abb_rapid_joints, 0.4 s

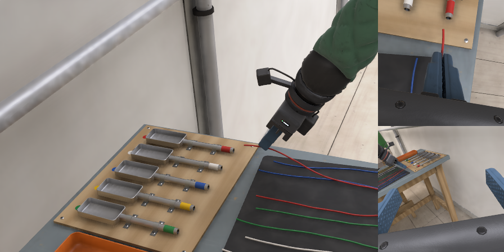R joints 91 70 -97 138 -18 -2 -74, 596 -96 1055, 39 92 -7, 92 -39 -5, 110. L joints -9 131 -31 128 36 -15 -84, 574 614 872, 55 8 -83, 14 -99 0, 1. Torso joints 564. Camera 128 1371 1461, 55 -65 -52, -80 -59 -11
T_ROB_R: MoveAbsJ [91.3,69.7,-97.2,138.2,-17.6,-1.7,-74.2], vmax, fine, tool0;
T_ROB_R: g_MoveTo 110.0;
T_ROB_L: MoveAbsJ [-9.1,131.2,-31.4,127.8,35.5,-15.4,-83.8], vmax, fine, tool0;
T_ROB_L: g_MoveTo 1.3;
Set_torso [563.6];

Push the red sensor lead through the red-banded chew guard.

T_ROB_R: MoveAbsJ [91.1,69.8,-97.1,138.3,-17.6,-1.7,-74.2], vmax, fine, tool0;
T_ROB_L: MoveAbsJ [-12.3,128.1,-28.2,126.0,34.5,-16.9,-85.0], vmax, fine, tool0;
T_ROB_L: g_MoveTo 0.0;
